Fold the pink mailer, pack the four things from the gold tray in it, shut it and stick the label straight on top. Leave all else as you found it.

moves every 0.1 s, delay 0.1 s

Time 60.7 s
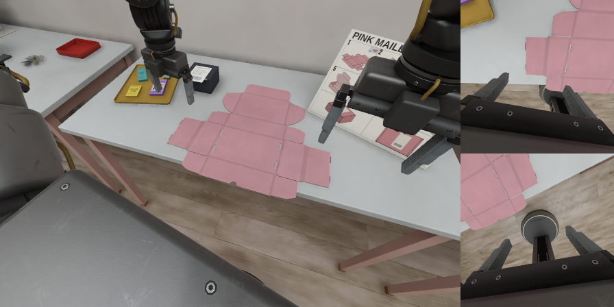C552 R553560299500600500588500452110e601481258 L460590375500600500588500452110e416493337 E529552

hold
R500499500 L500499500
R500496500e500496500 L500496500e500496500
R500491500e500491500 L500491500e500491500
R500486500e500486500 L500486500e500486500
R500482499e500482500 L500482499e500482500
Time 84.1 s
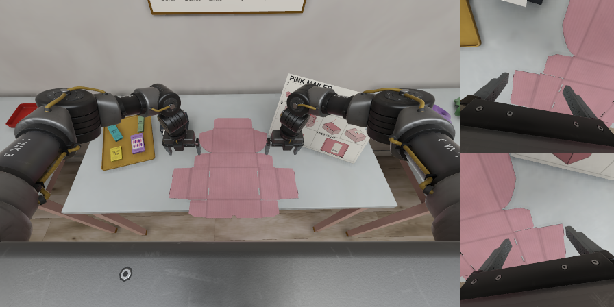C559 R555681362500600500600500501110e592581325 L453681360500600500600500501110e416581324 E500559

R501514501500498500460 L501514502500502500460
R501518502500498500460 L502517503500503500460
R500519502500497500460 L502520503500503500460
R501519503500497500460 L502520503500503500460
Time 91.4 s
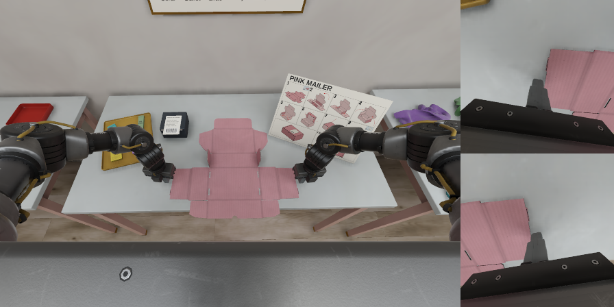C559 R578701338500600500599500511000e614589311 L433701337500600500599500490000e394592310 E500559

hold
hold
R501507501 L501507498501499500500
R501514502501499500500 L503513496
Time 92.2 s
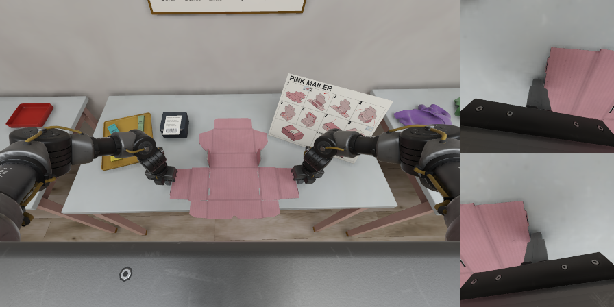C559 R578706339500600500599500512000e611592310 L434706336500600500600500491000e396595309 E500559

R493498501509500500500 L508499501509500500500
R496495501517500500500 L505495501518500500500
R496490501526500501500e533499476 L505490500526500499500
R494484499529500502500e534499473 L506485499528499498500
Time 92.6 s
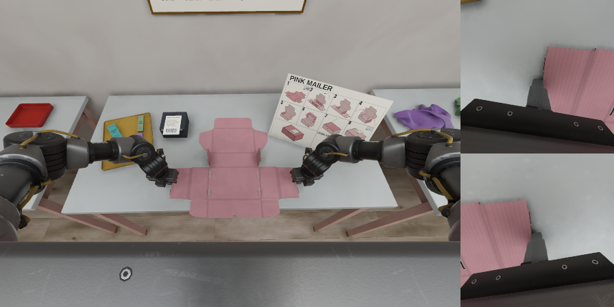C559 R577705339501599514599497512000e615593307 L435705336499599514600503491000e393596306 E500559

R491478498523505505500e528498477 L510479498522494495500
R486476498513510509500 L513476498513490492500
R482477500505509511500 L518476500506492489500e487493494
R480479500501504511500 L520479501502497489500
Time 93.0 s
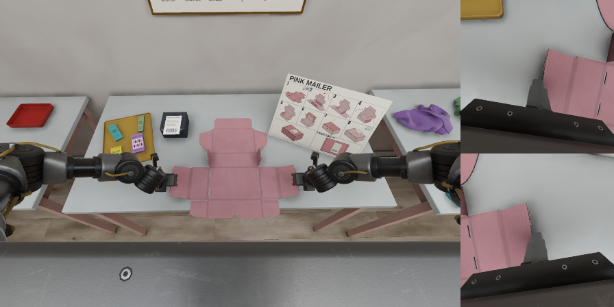C559 R575697339498592539600501503000e625592301 L437697337501592538600499500000e383596300 E500559

R479482501500500510500 L522482501501500490500
R478485500500499510500 L522485501500500491500
R479490500500499509500 L521490500500500492500
R482494500500500507500 L518495500500500493500
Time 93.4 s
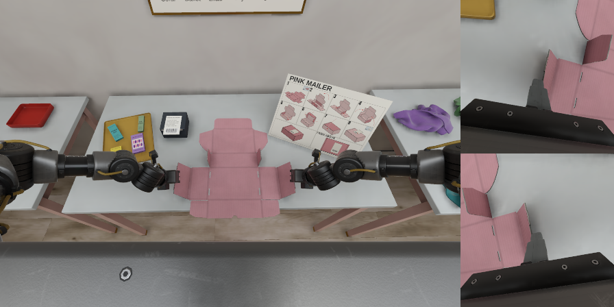C559 R567690339487591539599514502000e629589299 L445690337511591540599487502000e380593299 E500559

R488498501500500505500 L513498501500501495500
R495499501500500502500 L505500501
R509505500498499497500 L490505500498500503500
R522512500496499493500e497496506 L477512500495500507500
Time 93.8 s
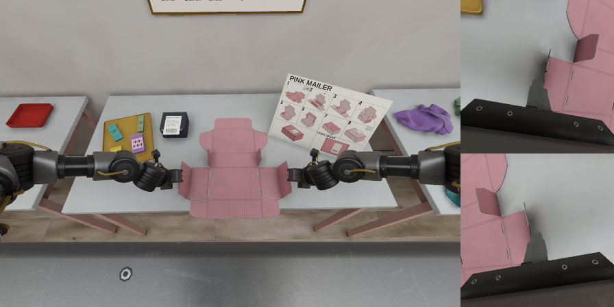C559 R565690339485591538599516502000e629590298 L446690337514591539599484502000e380594298 E500559

R531520500490499490500 L469519500490501510500
R532522496485498489500 L468522496485502510500e511495513
R522515476482496491500 L478515475482504509500e509496511
R510506451482494494500 L490506451482506506500e505497506
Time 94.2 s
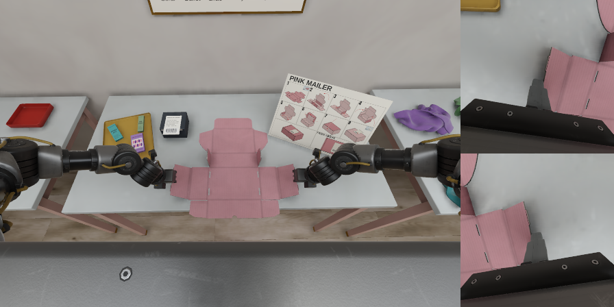C559 R575696338495596526600505502000e626589301 L436696335505596526600495501000e382593300 E500559

R500500434482493496500 L501500434481508504500e504501503
R493499433483493496500 L508499432482508504500e510505505
R474504453487495497500 L528504453487506503500e527514511
R455509477493497498500 L546509477e542520515
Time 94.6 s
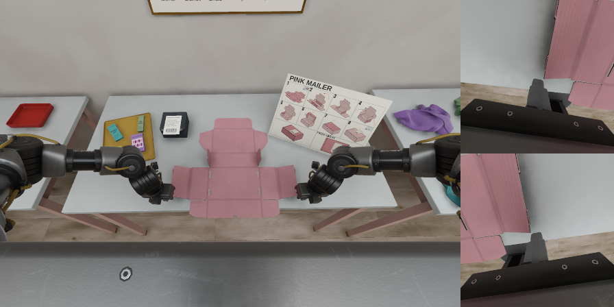C559 R575697316499600504599501510000e625589303 L437697314501600504600500492000e384593303 E500559

R448511494 L552511495e547520516
R458509499 L542509500
R475504500 L524504499
L511501498
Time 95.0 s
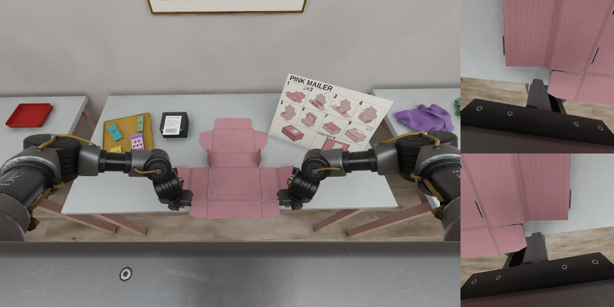C559 R557701311500600500599500512000e609596308 L455701310500600500600500491000e401600307 E500559

hold
hold
hold
hold
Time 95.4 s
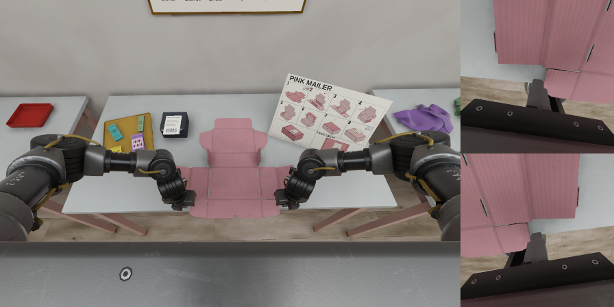C559 R557700312500600500599500512000e609596309 L456701310500600500600500491000e402601308 E500559

hold
R501500499
hold
R501500500
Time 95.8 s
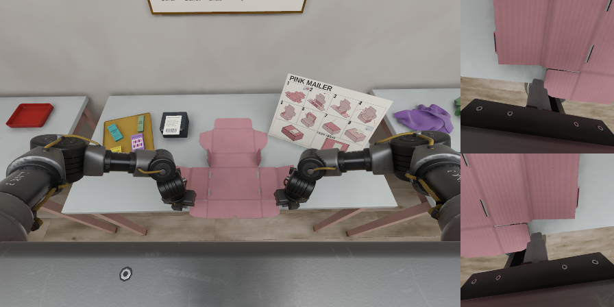C559 R557700312500600500599500512000e609596309 L456701310500600500600500491000e402601308 E500559

hold
hold
R499507500 L500507501
R498514500 L501514501
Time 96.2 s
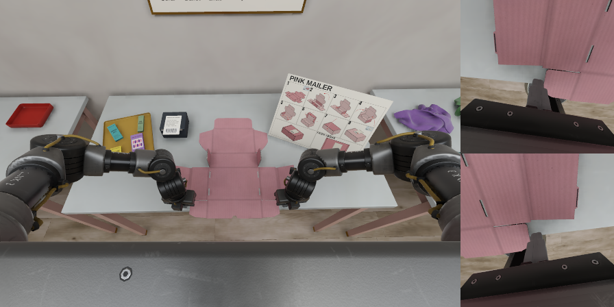C559 R557701312500600500599500512000e609596309 L456701310500600500600500491000e401601308 E500559

R497516500 L501516501
R497511501 L502511501
R495505501 L505505500
R493501500501500500500 L508501500501500500500
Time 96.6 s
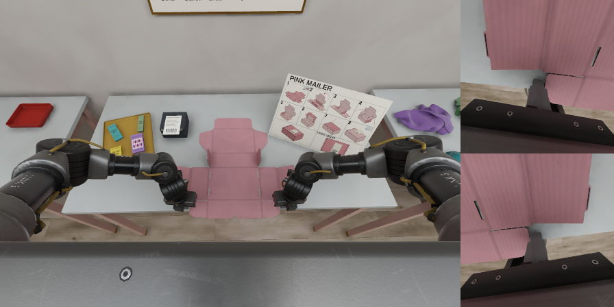C559 R556706312500600500599500512000e607599308 L456705310500600500600500491000e403603307 E500559

R493498501509500500500 L507499501509500500500
R496496501518500500500e510503491 L504496501517500500500e493504493
R495491500526500501500e517505486 L505491501526500499500e488505489
R494485500528501502500e518504484 L506486500528499498500e488505489
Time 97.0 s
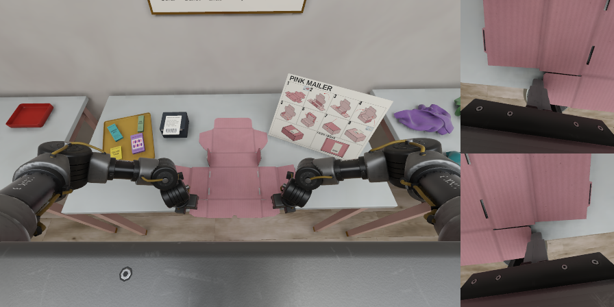C559 R555705312501599514599498512000e608601307 L458705311499599514600502491000e403604305 E500559

R491480498522506505500e517503486 L509480498523494495500
R488476498513510509500 L512476498513490492500
R483475499506508512500 L517475499505492489500
R479477500502504513500 L521477500502496487500
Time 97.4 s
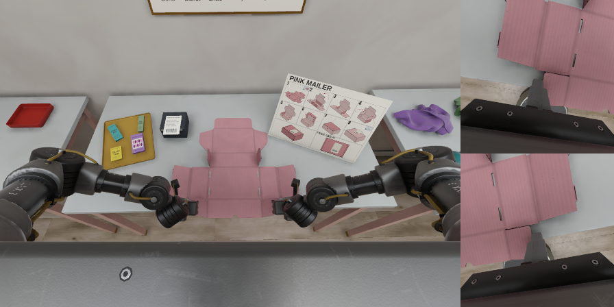C559 R552697312496592539600503502000e615601302 L461697311502592539600497501000e397606302 E500559

R475480500500501514500 L525480500501499486500
R471484500500500516500e506493501 L529484500500500484500e495487508
R468489500500499518500e504497499 L532489501500501482500e497491506
R466493501500499519500e502502496 L534492501500501481500e499496503
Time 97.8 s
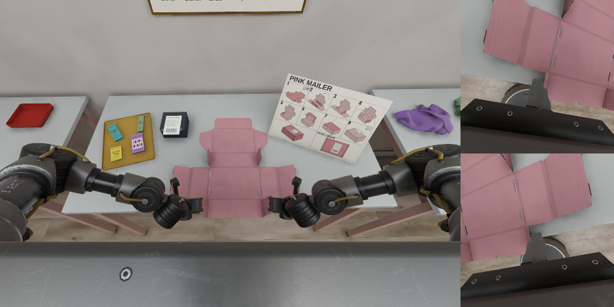C559 R542690312479590539598522501000e618599301 L471690311519590539598478502000e395602303 E500559

R465499501499499518500e499509494 L535499501500501482500e502504497
R465505500498499517500e493512495 L535505501498501483500e507509496
R468513500494497514500e488509502 L532513500494503486500e510508499
R472518500489495511500 L527518500489505489500e513504505
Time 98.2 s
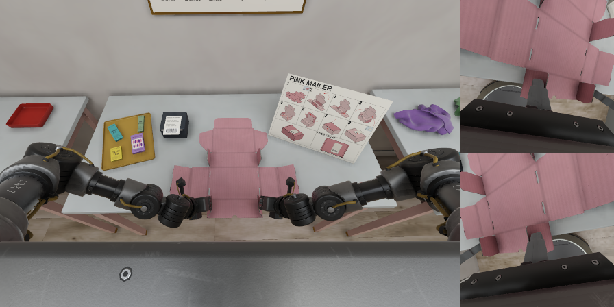C559 R531691312462585537591541501000e617601300 L482691311537585538592460501000e396603303 E500559

R480521500485492507500 L520521500485508493500e515498510
R487521500482491503500 L513521501482509496500e518494514
R492521500481490497500 L509522500481510503500e528492520
R493521500481491492500 L507521499481509508500e538493522
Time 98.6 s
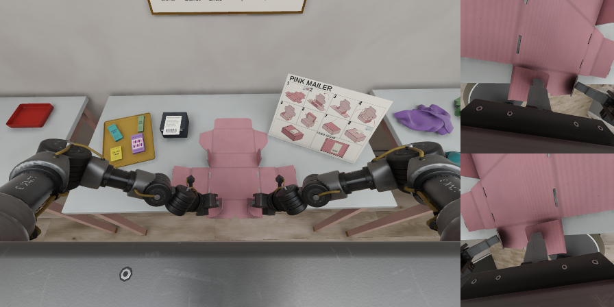C559 R523700311453587512588547501000e607601307 L490700311547587513588453501000e404603308 E500559

R495514500487494492500 L505514500487506508500
R498504500 L502503500
R499486500499499498500 L501486500
R499468500 L501469500
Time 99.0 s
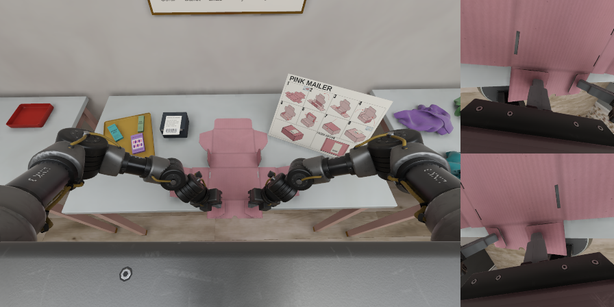C559 R522701311459591499591541501000e600599312 L491701311541591501591459502000e411600312 E500559

R500455501e513473512 L500456501e489474514
R501455498501498500500e511471513 L500455502501502501540
R505468491504488496500e502475514 L501470509503513504540
R509484483507476492500e491481514 L503489518507525508540
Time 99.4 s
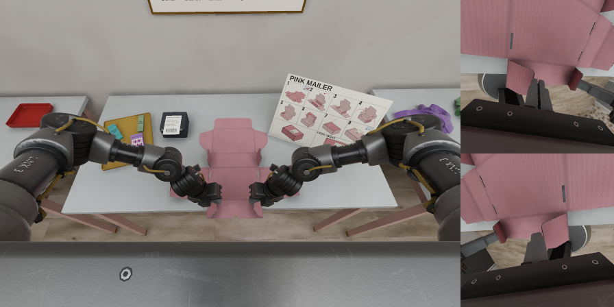C559 R522687311459591499591541503000e604591315 L491687311540592501592460500009e408593316 E500559

R511494478509468490500e483486514 L505501525509533510540
R513496478509466490500e479487514 L505504526510535511540
R513496478509466489500e478491513 L505504526510535512540
R513497478509467489500e480500508 L504505524510535512540
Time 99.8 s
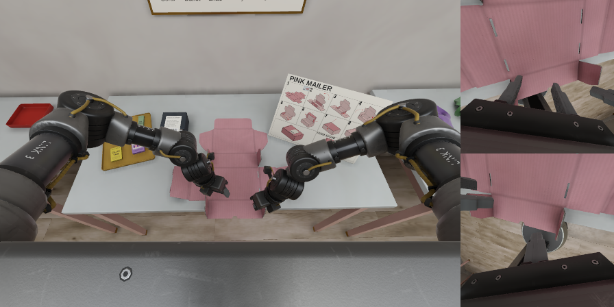C559 R526684303472596497586527543000e599585320 L492687320528596497587474458067e420584324 E500559

R512500480509467490500e479504506 L505507523509535511500e542491506
R511503483509466490500e477505505 L505510522508535510500e536501501
R510507488507465491500e481509501 L507515519506536508500e533510496
R508511492504465492500 L508518518505537508500e534513493
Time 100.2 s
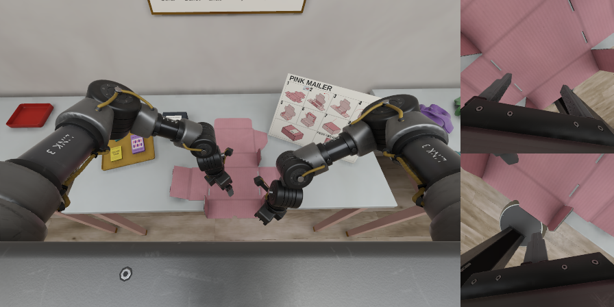C559 R531684297485599499561510579000e591585323 L494690329513599499561491421099e436580327 E500559

R507515496503465493500 L508521517504537507500e534519490
R507517498503465493500e486512497 L509522515503536507500e535520487
R507520499502467493500e489516494 L507520512502530506500e531518487
R506523500502471494500e493520491 L506515509502524505500e526514488
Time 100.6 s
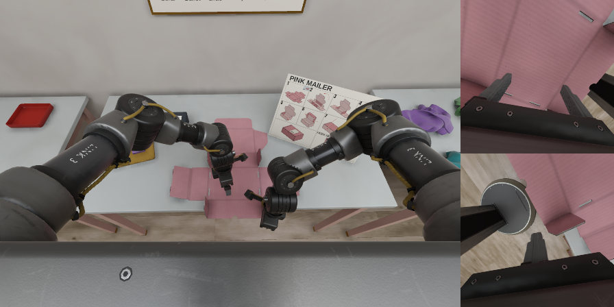C559 R534690295495600499520502598000e585589323 L497698335504600499518498402099e449587324 E500559

R504525501501482496500e498522488 L504508505502514503500e514509493
R501525501501492498500
R501517501
hold
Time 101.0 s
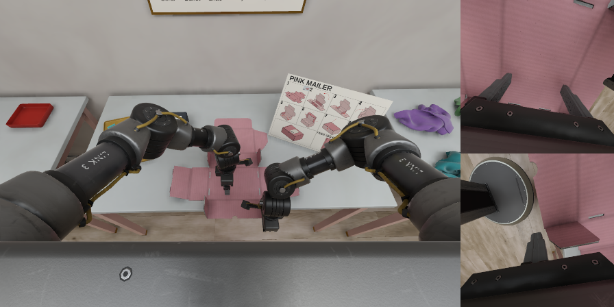C559 R535699295500600500498500600000e584597319 L498701337500600500501500400099e455590321 E500559

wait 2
R500500500
L500501500
R499501503 L499506500
R499501505 L499511499
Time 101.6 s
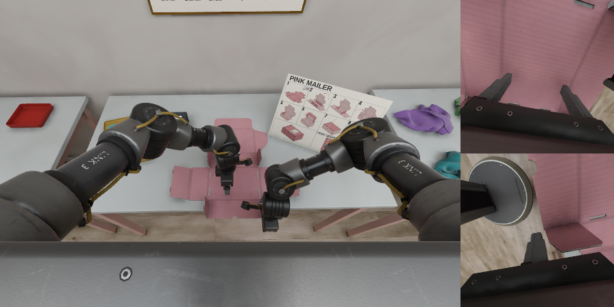C559 R535700295500600500499500600000e584598318 L498701337500600500502500400099e455590321 E500559

L500515499e503515491
R500499503 L500514499e504515491
R500491505 L500510499e503511493
R500482510
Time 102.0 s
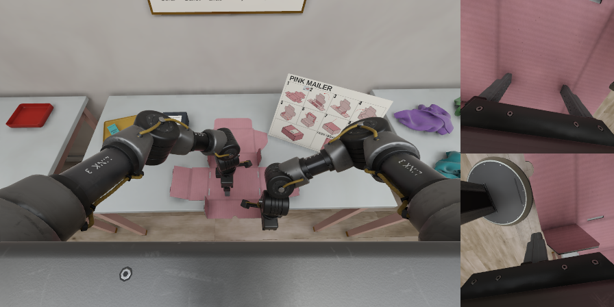C559 R535700297500600500499500600000e584597318 L498705337500600500502500400099e457594318 E500559

R500475516 L499508499500500500500
R500474519
R500476524
R500479528
